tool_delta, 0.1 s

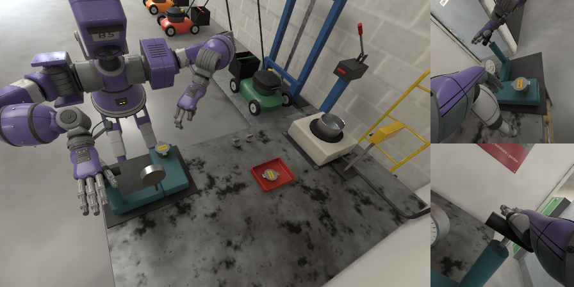R -260 565 268, 22 89 -40, 39 -45 -80, 30, tips 56 103 74, 27 143 97, 4 153 102, -17 145 97. L -53 538 574, 0 100 0, 50 0 86, 81, tips 15 1 125, 24 -94 126, 6 -94 126, -10 -40 66. Camera 753, 8 76 65, 99 -10 0

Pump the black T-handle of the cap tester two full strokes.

R501518465499498499501t501499501i500501499m500500500r500500500 L500500500500500500499t500500500i500500500m500500500r500500500
